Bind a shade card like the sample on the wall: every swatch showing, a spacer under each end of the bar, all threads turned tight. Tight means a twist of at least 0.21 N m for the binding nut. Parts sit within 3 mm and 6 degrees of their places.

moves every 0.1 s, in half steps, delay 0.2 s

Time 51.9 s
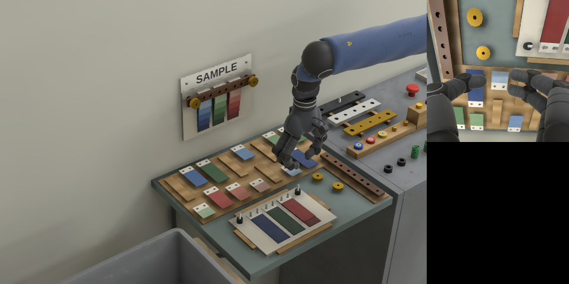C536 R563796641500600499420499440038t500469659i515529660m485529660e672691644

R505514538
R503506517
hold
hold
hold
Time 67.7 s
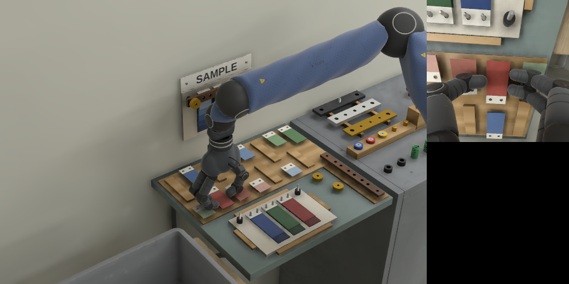C536 R508806609500600500419500441034t500471658i515528660m485528660e615693629

Rt500502499i500498499m500498499
hold
Rt500503499i500497499m500497499
hold
hold
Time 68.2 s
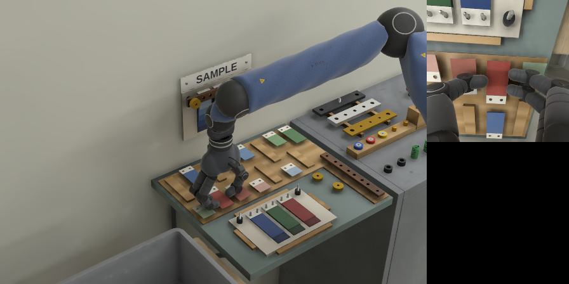C536 R508806609500600500419500441032t500472658i515527660m485527660e615693629

R501486498
R504470497
R516450495
R534438490e535466488
R563456487
R587482483
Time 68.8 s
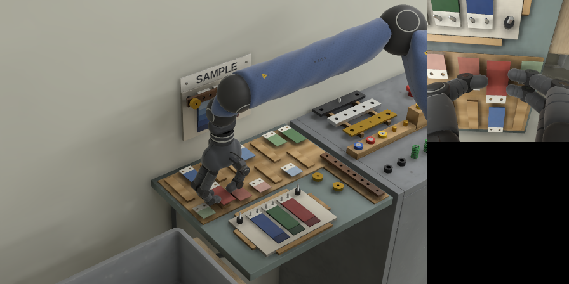C536 R510800609500600500419500441032t500472658i515526660m485526660e617690628

R597498484
R598502484e578496528
R598502480e577496525
R598502480e577500525
R591502483
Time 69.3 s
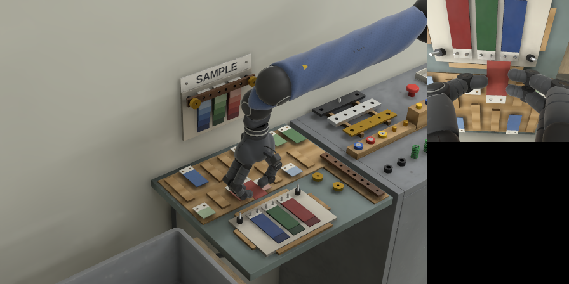C536 R532795606499600500419499441032t500472658i515526660m485526660e638685633

R581502485
R560500488
R538500490
R517500493
hold
